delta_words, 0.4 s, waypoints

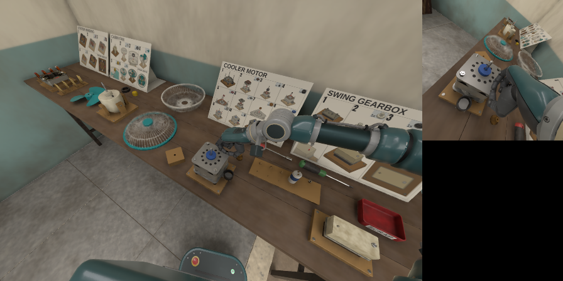R 57 451 318, -13 99 -4, -85 -9 53, 0, tips 16 36 106, 19 57 108, 6 44 68, -10 40 60, -21 40 54. Base. Camera 565, 0 76 65, 100 0 0

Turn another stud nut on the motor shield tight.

R right 2 down 2 near 1 tipnear 4 cw 28 tipright 2t505523483i505477482m500500495r500501497l500501497 B500500500
